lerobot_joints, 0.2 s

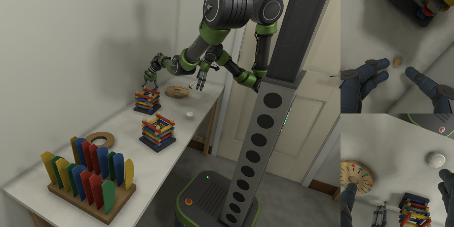R joints -44 -18 144 -53 -110 -105, 335 -126 972, 24 1 -97, -57 81 -13, 126, tips 0 -76 145, 12 74 146, -12 75 146. L joints -30 41 45 -39 -76 -100, 662 -42 833, 0 0 -100, 73 68 0, 25, tips 0 22 145, 12 -21 147, -12 -21 147. Torso joints 635. Base. Camera -204 877 1381, 52 -70 -50, -78 -62 5
{"right_j1.pos": -43.5, "right_j2.pos": -18.2, "right_j3.pos": 144.3, "right_j4.pos": -53.2, "right_j5.pos": -110.2, "right_j6.pos": -105.0, "right_grip.pos": 100, "right_thumb_x.pos": 0.0, "right_thumb_y.pos": -75.5, "right_thumb_z.pos": 145.3, "right_index_x.pos": 11.5, "right_index_y.pos": 73.9, "right_index_z.pos": 146.4, "right_middle_x.pos": -11.5, "right_middle_y.pos": 74.5, "right_middle_z.pos": 146.3, "left_j1.pos": -30.4, "left_j2.pos": 41.0, "left_j3.pos": 45.0, "left_j4.pos": -39.4, "left_j5.pos": -76.4, "left_j6.pos": -100.4, "left_grip.pos": 20, "left_thumb_x.pos": 0.0, "left_thumb_y.pos": 21.7, "left_thumb_z.pos": 145.5, "left_index_x.pos": 11.5, "left_index_y.pos": -20.7, "left_index_z.pos": 146.9, "left_middle_x.pos": -11.5, "left_middle_y.pos": -21.0, "left_middle_z.pos": 147.1, "t1.pos": 634.6, "forward.pos": 0.0, "left.pos": 0.0, "turn_left.pos": 0.0}

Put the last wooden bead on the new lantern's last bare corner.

{"right_j1.pos": -43.5, "right_j2.pos": -18.2, "right_j3.pos": 144.3, "right_j4.pos": -53.2, "right_j5.pos": -110.2, "right_j6.pos": -105.0, "right_grip.pos": 100, "right_thumb_x.pos": 0.0, "right_thumb_y.pos": -74.6, "right_thumb_z.pos": 145.4, "right_index_x.pos": 11.5, "right_index_y.pos": 73.8, "right_index_z.pos": 146.5, "right_middle_x.pos": -11.5, "right_middle_y.pos": 74.4, "right_middle_z.pos": 146.4, "left_j1.pos": -30.2, "left_j2.pos": 41.0, "left_j3.pos": 43.3, "left_j4.pos": -39.9, "left_j5.pos": -74.8, "left_j6.pos": -98.7, "left_grip.pos": 20, "left_thumb_x.pos": 0.0, "left_thumb_y.pos": 21.8, "left_thumb_z.pos": 145.4, "left_index_x.pos": 11.5, "left_index_y.pos": -20.8, "left_index_z.pos": 146.9, "left_middle_x.pos": -11.5, "left_middle_y.pos": -21.1, "left_middle_z.pos": 147.1, "t1.pos": 634.5, "forward.pos": 0.1, "left.pos": 0.0, "turn_left.pos": 0.0}
